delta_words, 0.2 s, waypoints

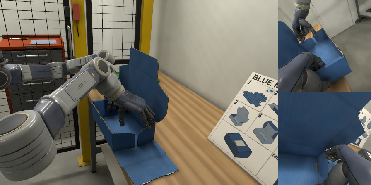R 8 387 610, 7 99 9, 100 -7 4, 76, tips 15 2 124, 21 92 126, 4 93 124, -12 93 122, -27 91 109. L -113 433 797, -4 99 -16, -46 13 88, 18, tips 16 -33 123, 21 -66 125, 4 -67 125, -13 -67 121, -27 -65 109. Base. Camera 1321, 2 40 91, 100 -6 0

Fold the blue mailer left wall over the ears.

R left 1 down 11 away 1 tipnear 1 tipleft 2 open 1t500499500i500501499m501501502r500500500l499503499 L down 4 away 2 tipaway 0 close 15t502478491i500517494m500509497r500502499l500503499 B500500500
